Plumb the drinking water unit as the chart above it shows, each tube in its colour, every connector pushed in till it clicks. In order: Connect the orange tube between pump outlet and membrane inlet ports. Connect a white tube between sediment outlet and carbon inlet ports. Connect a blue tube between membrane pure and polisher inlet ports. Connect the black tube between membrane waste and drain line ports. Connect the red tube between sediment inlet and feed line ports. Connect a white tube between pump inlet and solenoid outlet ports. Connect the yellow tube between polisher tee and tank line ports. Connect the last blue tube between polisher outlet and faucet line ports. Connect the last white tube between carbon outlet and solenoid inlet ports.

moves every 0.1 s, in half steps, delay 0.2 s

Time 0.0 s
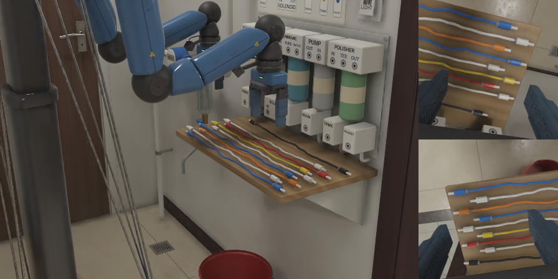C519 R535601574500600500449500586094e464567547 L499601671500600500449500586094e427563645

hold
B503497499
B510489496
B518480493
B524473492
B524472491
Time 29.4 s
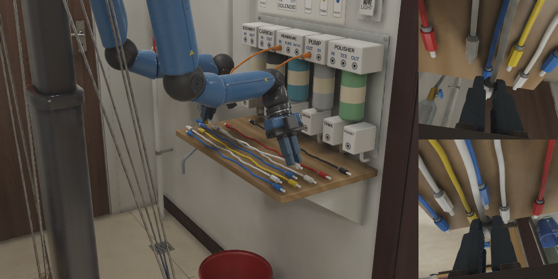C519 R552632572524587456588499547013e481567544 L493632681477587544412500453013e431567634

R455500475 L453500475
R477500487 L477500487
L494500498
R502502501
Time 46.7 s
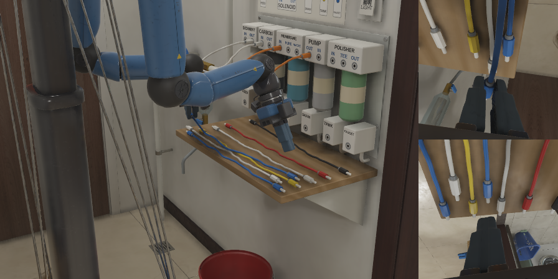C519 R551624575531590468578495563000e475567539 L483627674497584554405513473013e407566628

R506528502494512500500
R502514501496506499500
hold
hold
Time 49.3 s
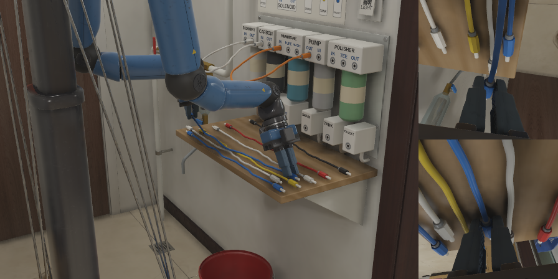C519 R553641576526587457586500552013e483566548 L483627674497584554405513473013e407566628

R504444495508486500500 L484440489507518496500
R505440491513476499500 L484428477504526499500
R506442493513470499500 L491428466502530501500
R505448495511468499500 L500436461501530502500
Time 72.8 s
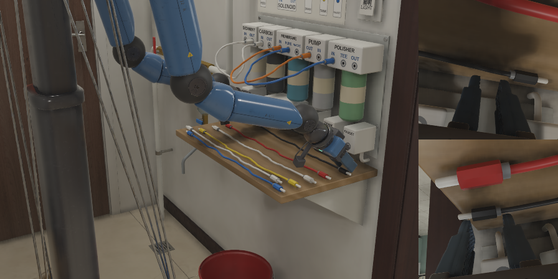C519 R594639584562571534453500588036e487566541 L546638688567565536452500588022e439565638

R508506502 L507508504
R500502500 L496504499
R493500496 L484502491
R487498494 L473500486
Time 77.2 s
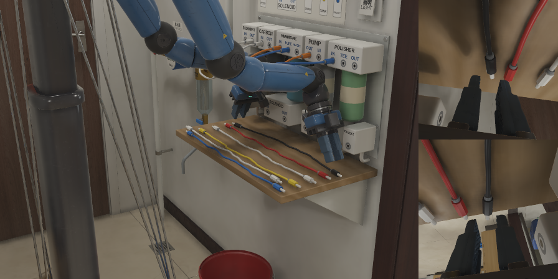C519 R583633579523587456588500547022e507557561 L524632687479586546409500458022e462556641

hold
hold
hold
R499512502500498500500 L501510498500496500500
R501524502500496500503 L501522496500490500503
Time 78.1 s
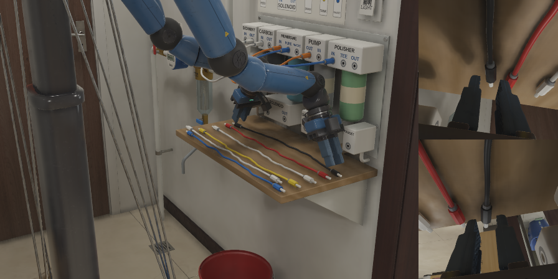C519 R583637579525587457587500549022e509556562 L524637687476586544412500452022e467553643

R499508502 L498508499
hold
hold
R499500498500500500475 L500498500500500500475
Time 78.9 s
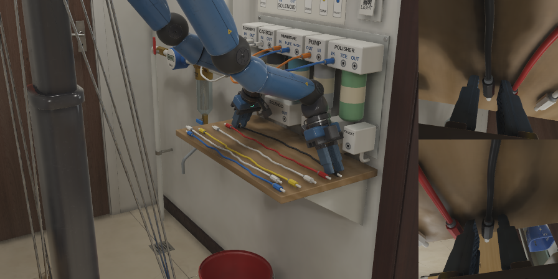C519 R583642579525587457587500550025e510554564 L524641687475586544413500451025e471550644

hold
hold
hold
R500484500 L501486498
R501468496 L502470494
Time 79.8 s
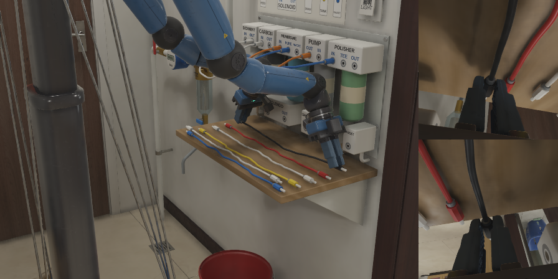C519 R584635576525587457587500550013e508557561 L525635683475587544413500451013e468553642

R434494440 L433494442
R419496449 L418498450
R411498453 L411500455
R413500455 L413500455
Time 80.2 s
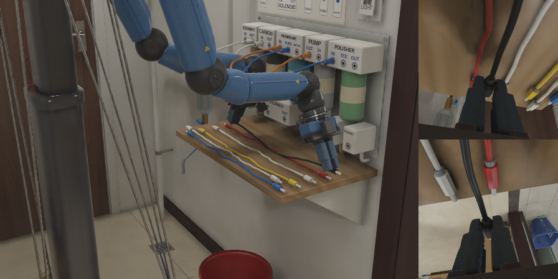C519 R575633563525587457587499550013e495564550 L516632670475586544413500451013e456560636

R415502454 L415502456
R419502455 L419502457
R430500460 L432500462
R448500471 L450500472
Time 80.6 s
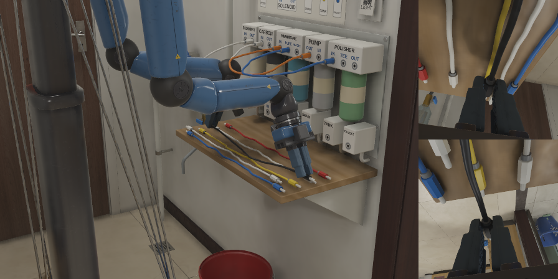C519 R555632553525587457587499550013e476567539 L497632660476587544413500451013e435566632

R473500486 L473500486
R493500496
hold
hold
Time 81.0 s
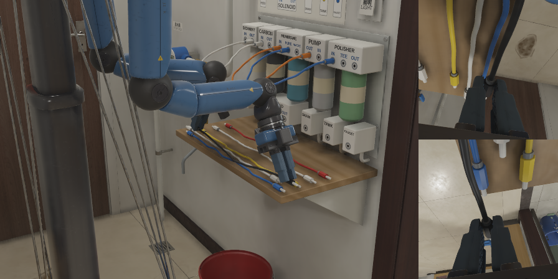C519 R546632548525587457587499550013e465567532 L487632655475586544413500451013e423567631

hold
hold
L498500499
L498500499
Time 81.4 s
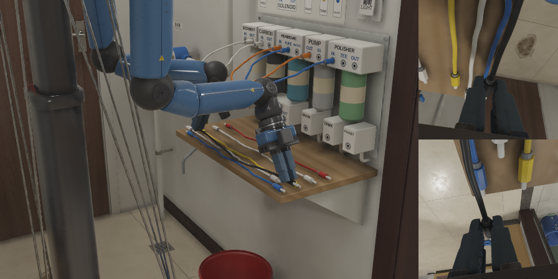C519 R546632548525587457587500550013e465567532 L488632656475586544413500451013e424567631

hold
hold
hold
R501500504504494499500 L496480499501506498500
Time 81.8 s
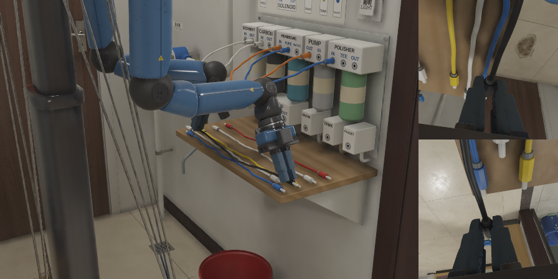C519 R546632548525587457587500550013e465567532 L487632655475586544413500451013e423567631

R502500509507486498500 L494458498501516498500
R502498515512478495500 L495440496501526498500
R502498521516472494500 L496428493501532496500
R503496526518470495500 L499426487501536496500
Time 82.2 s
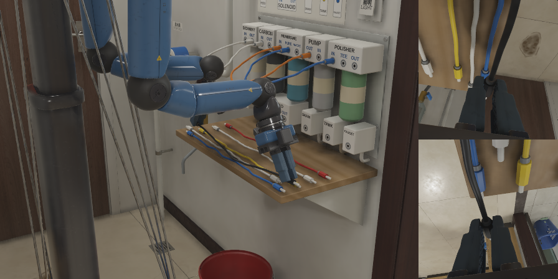C519 R547633549529588462583497556013e463567531 L487626655480587546409501458013e420567631

R504494532518470495500 L507430483501538498500
R504492538518470495500 L510434478501536498500
R505494541518468495500 L513436475503536497500
R505494543518468495500 L518438474504538495500
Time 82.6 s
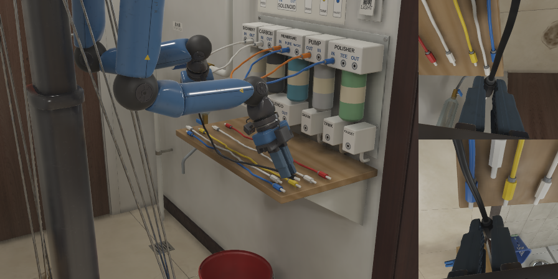C519 R547632556539590482568485572013e457566528 L487610652495587549401504484013e412567632

R502492546516468494500 L521438470503536497500
R503490551516466494500 L526440468503536497500
R503492551518466495500 L534440466504536495500
R500492552518468495500 L543442464503536497500
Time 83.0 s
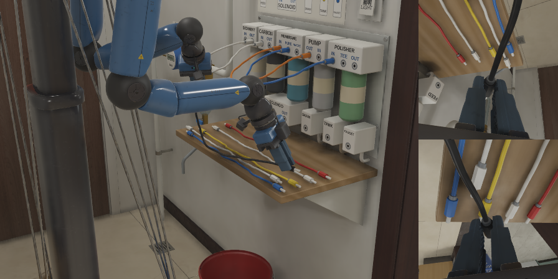C519 R548630565545589503548473583013e453565526 L491596646512586550401507512013e409567633

R500492554518468495500 L550442462501536496500
R501492556516466494500 L558444462501536498500
R501492558516466494500 L565448462502536499500
R500490560518466495500 L570452463502534501500
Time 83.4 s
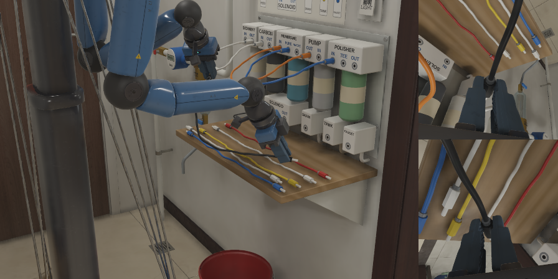C519 R548628577545585526525460588013e452564526 L501584638528584546408509539013e414567633

R501490563518466495500 L576456467500534500500
R505492566516466496500 L580460472499534502500
R506492570514466495500 L583468479501534504500
R507492572514466495500 L582474487500532506500
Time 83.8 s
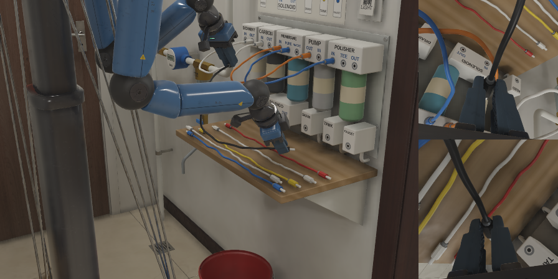C519 R549626591539579548500448586013e455565528 L517573630539584538422508562013e428567628

R510492575516466496500 L582480496500532506500
R516492577513466497500 L584488504502530507500
R522494577511468497500 L582494512502528507500
R527494566509476498500 L574496518502522507500
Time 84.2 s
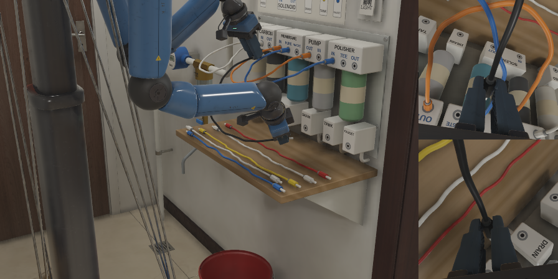C519 R551625607527572564477440577013e464567532 L535568628543586529439504579013e444564625

R529496552507484498500 L563498520501514504500
R526496534504490499500 L545498517501508502500
R519496520 L528498512
R511498507 L511498505
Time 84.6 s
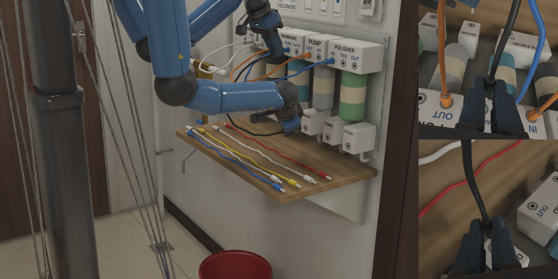C519 R556624619518567572465436569013e478567539 L549568631542587524450500587013e457559626

R502500501
R500498500 L498498499
hold
hold
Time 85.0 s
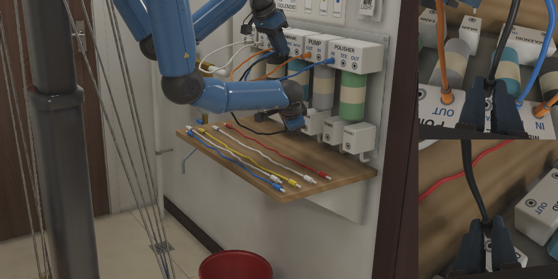C519 R559624622516567573464436567013e482567542 L553568633542587524452500588013e460558626

hold
L500500500
L501500502
hold
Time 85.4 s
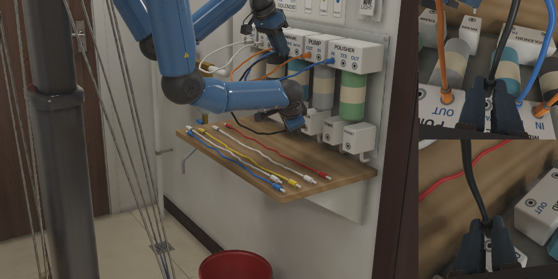C519 R559624622516567573464436567013e482567542 L553568633542587524452500588013e460558626

L500498500
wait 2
R510502501 L506500508498502501500
R522506502501498498500 L512500516496502505500
R523506506 L511500513
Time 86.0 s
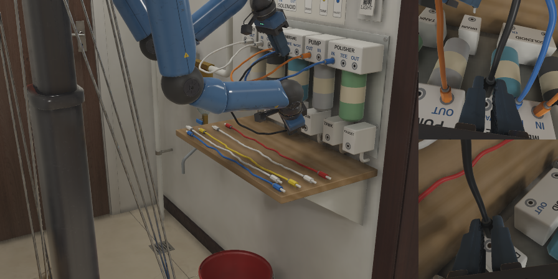C519 R559624622516567573464436567013e482567542 L554568633542587524452500588013e460558626

R520502510
R522498512500502500500
R522498512501502498500
R527496514
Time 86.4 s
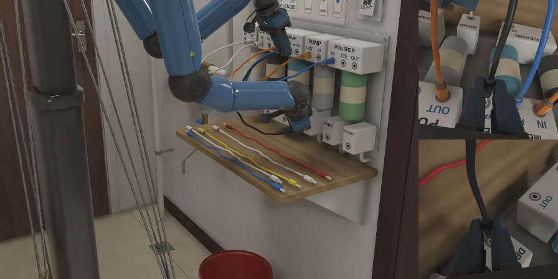C519 R564625623516567573463436567013e486566544 L556568635540589522452500588013e463557628

R535496518501502496500
R544494522503504497500
R549492526504506495500
R549490526
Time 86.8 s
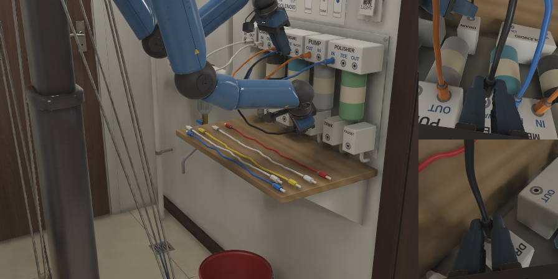C519 R567625625516567573463436567013e490565546 L555568635541588522452500588013e463557627

R542490522
R524494511504504493500 L520506510
R508496502503502497500 L527506514500500500500
R504496501 L529504516
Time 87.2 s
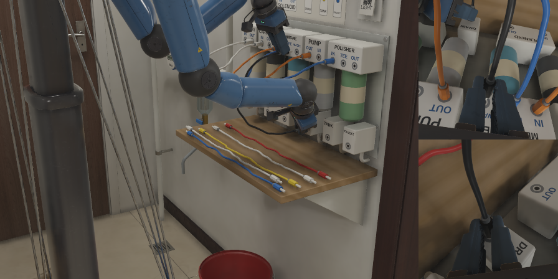C519 R568625626514568572464436568013e493564547 L554567634541588522452500588013e463557627

L523502513
R507498504 L523500513501500498500
R511500505 L533500517502500494500
R513500506501502496500 L540500521
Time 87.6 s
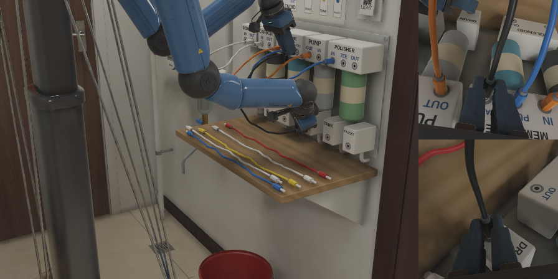C519 R568625626514567572464436567013e491565547 L559568637540589522452500588013e466555628

R513502506 L544500522504500493500
L544500522505500491500
L536500518
R506500502 L514500508502500494500
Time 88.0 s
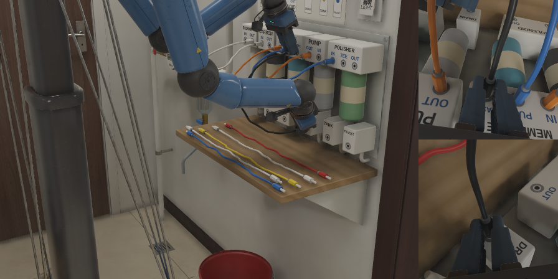C519 R568625626516567572463436568013e492564547 L561568638539589522453499588013e469553629

R501498498 L498498499499500496500
R501496498 L495498496
L495498496501500498500
hold
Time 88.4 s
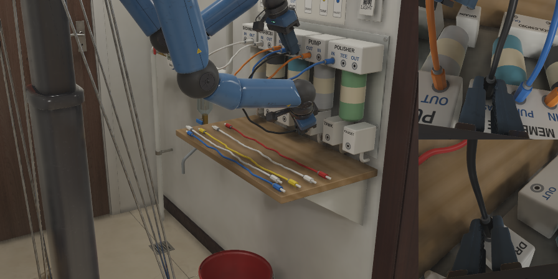C519 R568625626516567572463436567013e491565546 L562568639540589522453500588013e468554629

R502496501501500498500
hold
hold
R502496499500500500500
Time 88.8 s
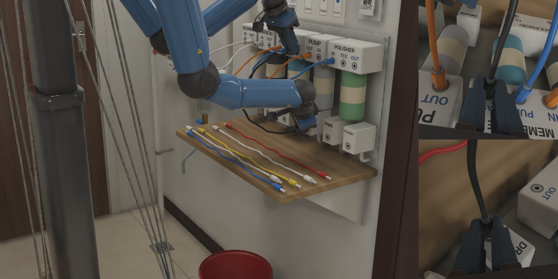C519 R568625626515567572463436567013e491565546 L562568639541589522453500588013e468554629

R501496498499498504500
R500498500499496504500
R500498500499496504510
R500498500499498502507
